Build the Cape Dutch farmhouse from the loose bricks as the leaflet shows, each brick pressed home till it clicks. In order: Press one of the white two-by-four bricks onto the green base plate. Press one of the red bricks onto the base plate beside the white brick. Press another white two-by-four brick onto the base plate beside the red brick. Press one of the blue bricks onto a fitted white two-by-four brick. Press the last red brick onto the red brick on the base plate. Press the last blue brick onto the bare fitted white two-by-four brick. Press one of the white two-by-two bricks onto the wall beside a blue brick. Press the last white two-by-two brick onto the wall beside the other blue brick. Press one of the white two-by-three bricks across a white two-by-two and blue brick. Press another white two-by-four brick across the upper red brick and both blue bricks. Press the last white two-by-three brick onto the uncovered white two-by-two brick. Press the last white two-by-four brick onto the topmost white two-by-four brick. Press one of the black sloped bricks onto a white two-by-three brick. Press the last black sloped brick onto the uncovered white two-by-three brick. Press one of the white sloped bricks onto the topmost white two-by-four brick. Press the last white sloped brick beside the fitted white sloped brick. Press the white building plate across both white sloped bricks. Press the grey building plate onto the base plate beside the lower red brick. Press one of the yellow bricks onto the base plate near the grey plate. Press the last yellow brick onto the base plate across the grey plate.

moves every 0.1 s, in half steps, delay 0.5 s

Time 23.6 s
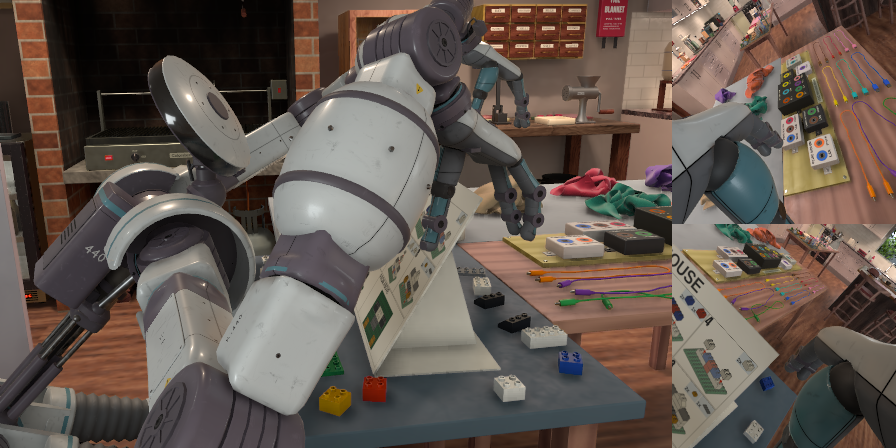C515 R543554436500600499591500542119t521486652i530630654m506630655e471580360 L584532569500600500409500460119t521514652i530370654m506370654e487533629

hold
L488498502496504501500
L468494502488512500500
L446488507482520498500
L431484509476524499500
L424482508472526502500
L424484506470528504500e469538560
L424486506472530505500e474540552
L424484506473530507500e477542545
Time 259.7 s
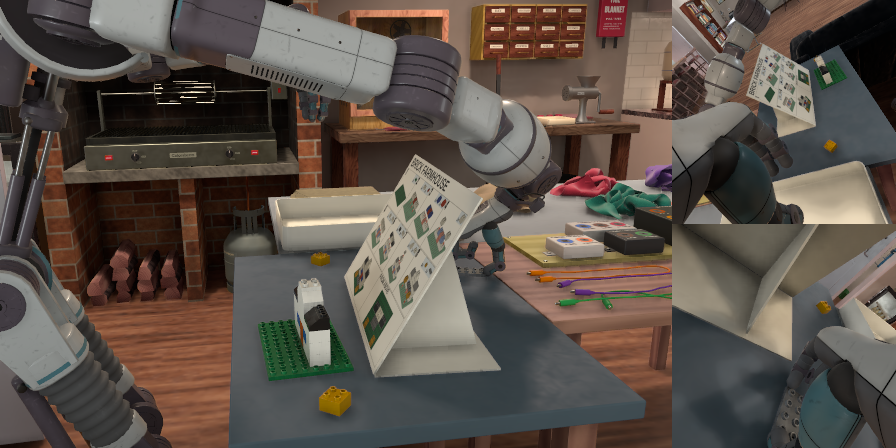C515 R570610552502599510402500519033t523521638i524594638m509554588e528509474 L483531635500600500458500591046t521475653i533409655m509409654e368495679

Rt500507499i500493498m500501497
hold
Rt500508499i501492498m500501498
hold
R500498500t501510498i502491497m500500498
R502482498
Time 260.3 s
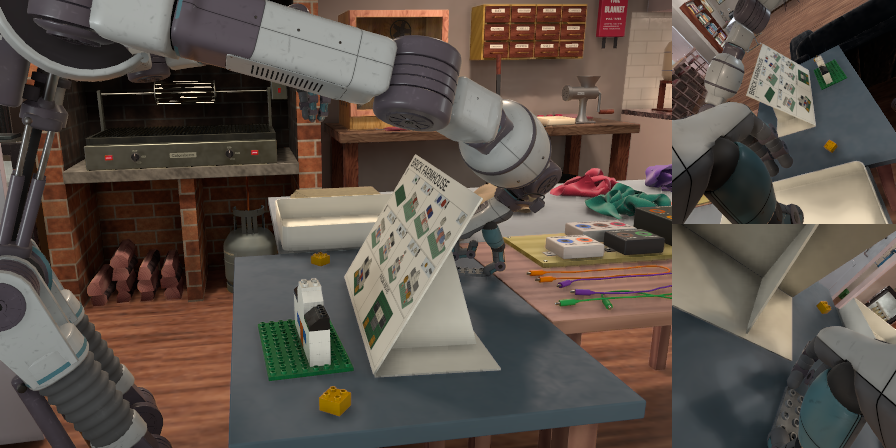C515 R570610552502599510402500519033t523521638i524594638m509554585e528509474 L483531635500600500458500591046t521475653i533409655m509409654e368495679

R501462496i502490497m500500497e510470481
R501436490500508500500e515454456
R499420480500516500500e514446434
R499408464500524500500e511442410
R498404454502526502500e505440399
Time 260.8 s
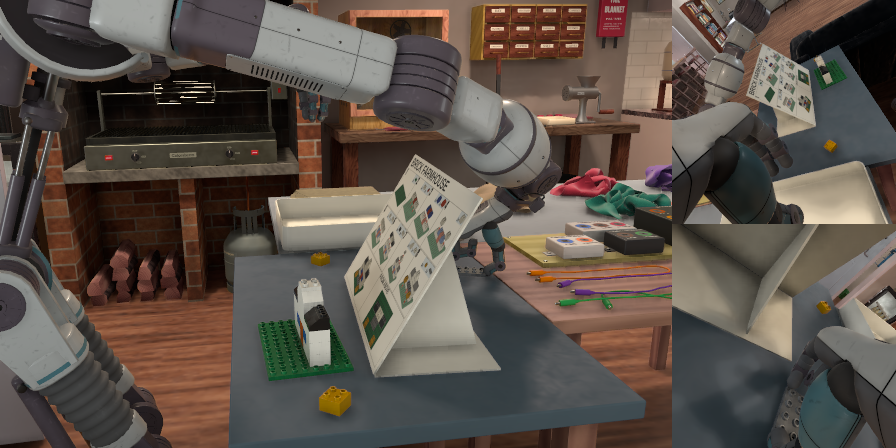C515 R570610552502599510402500519033t523521639i524594638m509555582e528509474 L483531635500600500458500591046t521475653i533409655m509409654e368495679

R495404448502528502500e499442395
R494402450500528502500e493444400
R492398457500528502500e490444406
R489402459500528502500e485448411
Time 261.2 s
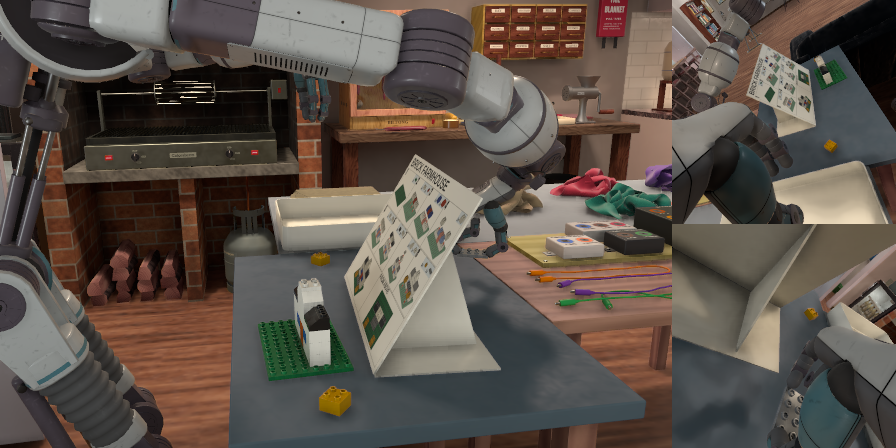C515 R570596549503599510404501527034t524521639i525594638m509555579e531501466 L484531635500600500458500591046t521475653i533409655m509409654e368496679

R487400461500530502500e481448416
R485394464500530502500e478446422
R478400469500528502500e474450425
R473400475502526502500e473452431
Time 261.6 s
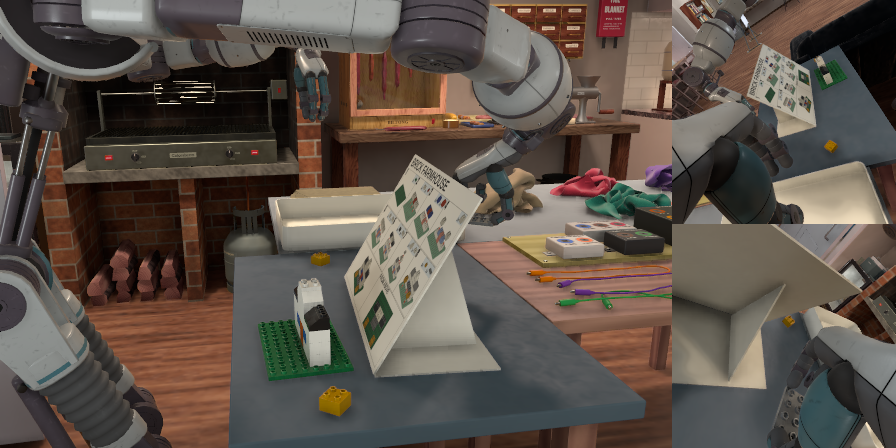C515 R569576539506599509411501546034t524521639i525594638m509555579e531488445 L484531635500600500458500591046t521475653i533409655m509409654e368495679

R468406486502526502500e474456441
R465416492500524502500e476462451
R467438498500516502500e484474470
R478456499
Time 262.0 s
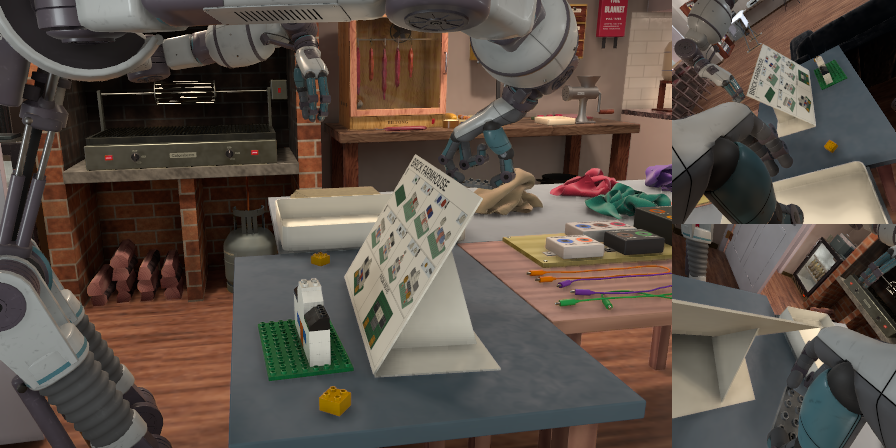C515 R566555531507599507423501564034t524521639i525594638m509555579e527477427 L483531635500600500458500591046t521475653i533409655m509409654e368495679

R488482500
R496494501500500500500
hold
hold
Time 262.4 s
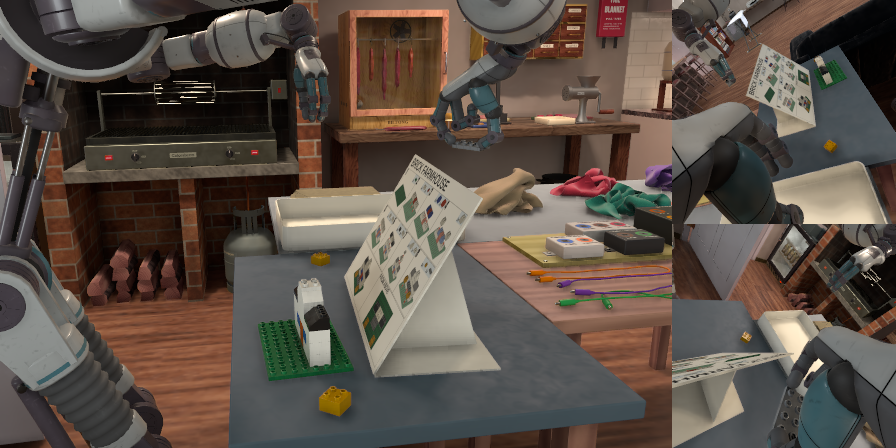C515 R559537529508599507435500576034t524521639i525594638m509555579e521467414 L483531635500600500458500591046t521475653i533409655m509409654e368496679

B499500500
B492500500
B478500500
B462500500
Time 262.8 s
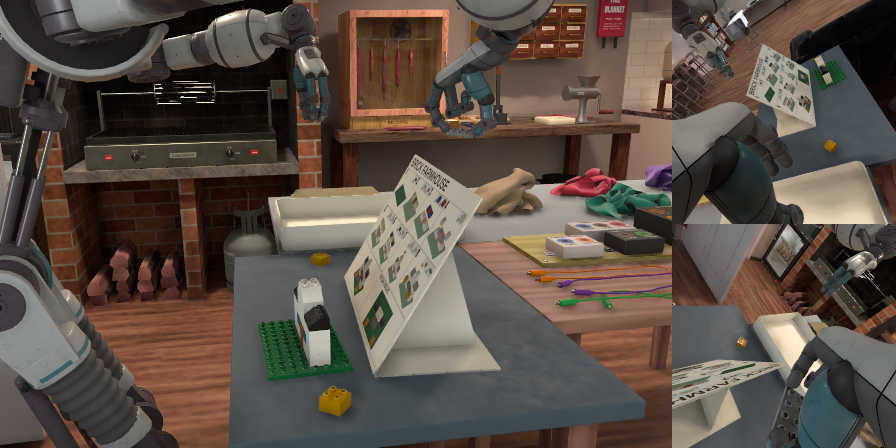C515 R557532529509599507437500577034t524521639i525594638m509555579e520465411 L484531635500600500458500591046t521475653i533409655m509409654e368496679

B449500500
B441500500
B439500500
B442500501
B450500501
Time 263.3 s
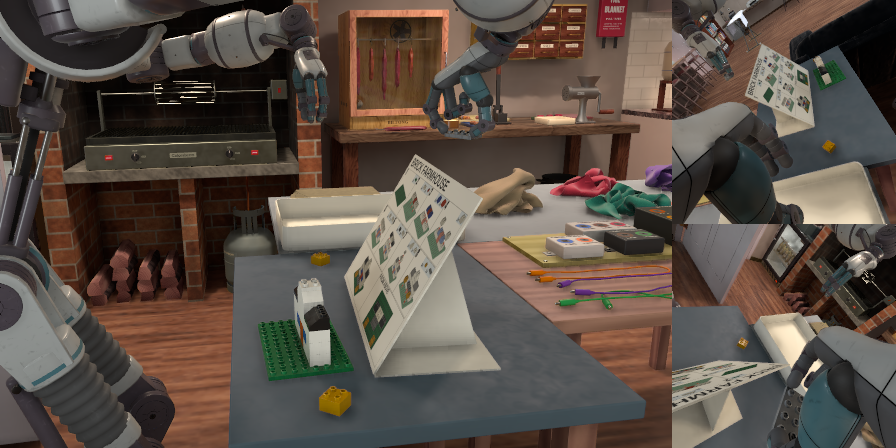C515 R555534528508599507437500577034t524521639i525594638m509555579e517465410 L482532634499600499458500591046t521475653i533409655m509409654e365496678

B462500500
B478500500
hold
hold
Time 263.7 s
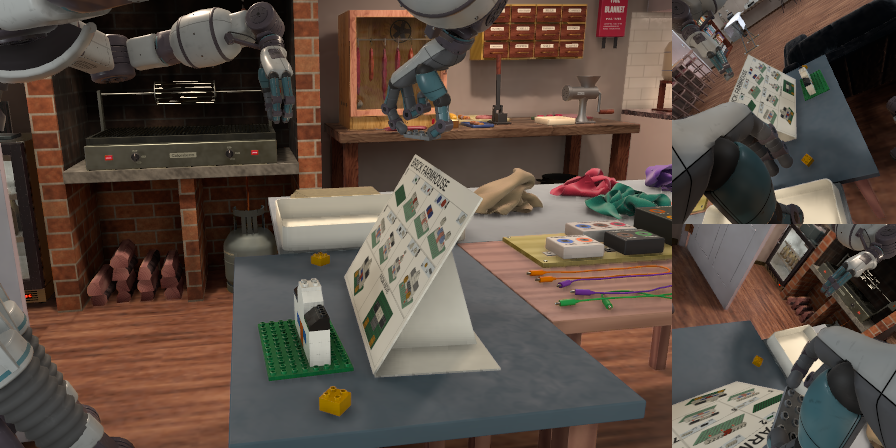C515 R532532518509599507436500577034t524521639i525594638m509555579e496465400 L459530624500600500458500591046t521475653i533409655m509409654e344495668

R511508505498500502500
hold
hold
hold
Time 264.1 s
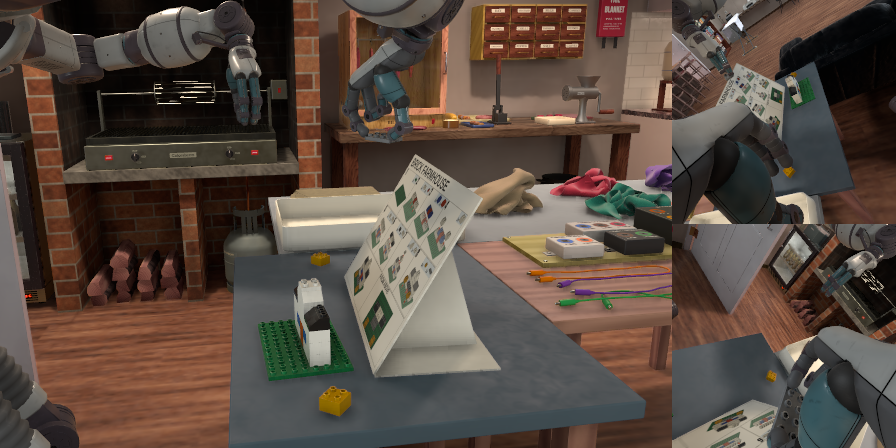C515 R516532511509599507436500577034t524521639i525594638m509555579e481465393 L443530616501600500458500591046t521475653i533409655m509409654e328495661

hold
hold
hold
hold
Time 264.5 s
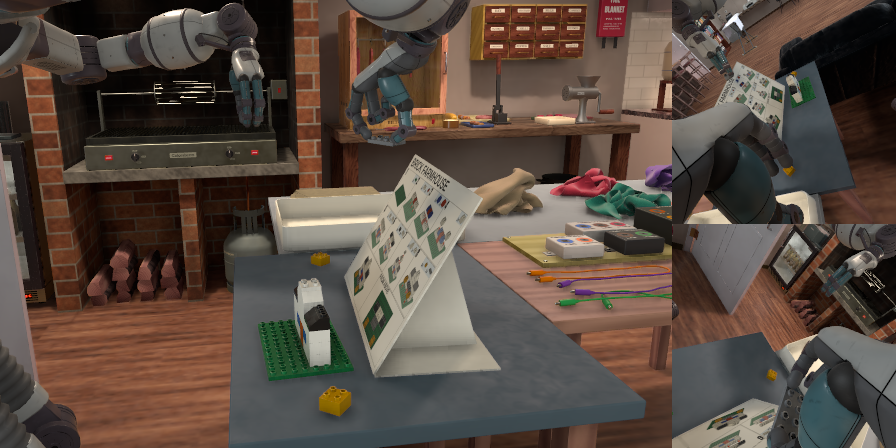C515 R518533512508599506436500577034t524521639i525594638m509555579e481465394 L445532618500600500458500591046t521475653i533409655m509409654e329496662

R484508486500504500500
R466518472500508500500
R450530454500514500500
R438536443500518502500e457510427
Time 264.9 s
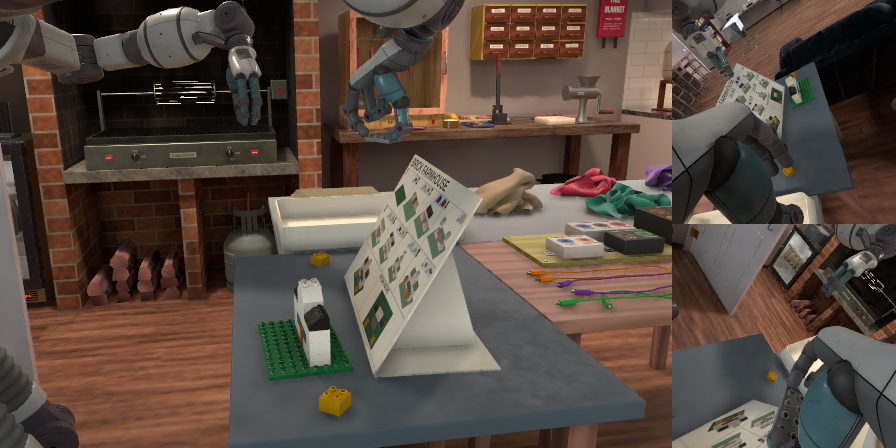C515 R517532511508599507436500577034t524521639i525594638m509555579e481465394 L444531617500600500458500591046t522475653i533409655m509409654e328495662

R429544434498520502500e445510414
R425546431498522502500e439516413
R423548429498522502500e433520414
R423548429500522502500e427524414
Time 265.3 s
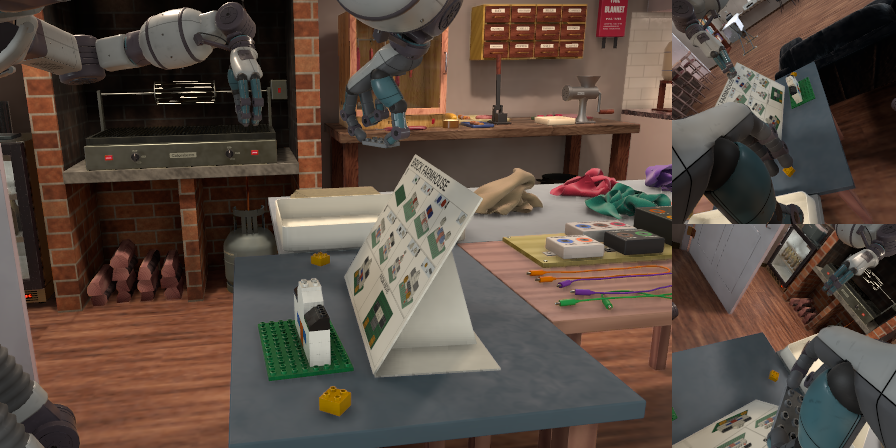C515 R514535509508599506439500579034t524521639i525594638m509555579e479466390 L444531617500600500458500591046t522475653i533409655m509409654e329495662

R423548429500522502500e424522421
R423554429499522504500
R427554432499522504500
R434564438498522502500
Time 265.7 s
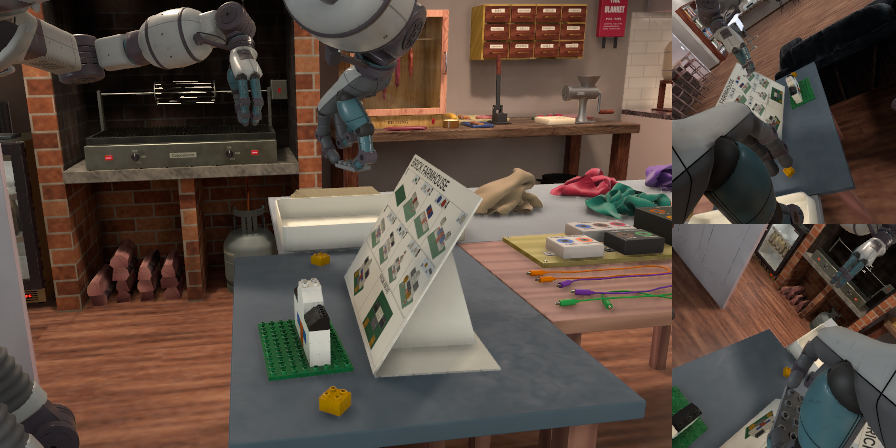C515 R500543496508600504451501587034t524521639i525594638m509555579e468468373 L444531617500600500458500591046t522475653i533409655m509409654e329496662

R447582448500518502500
R463598462500514502500
R483610478
R497612492
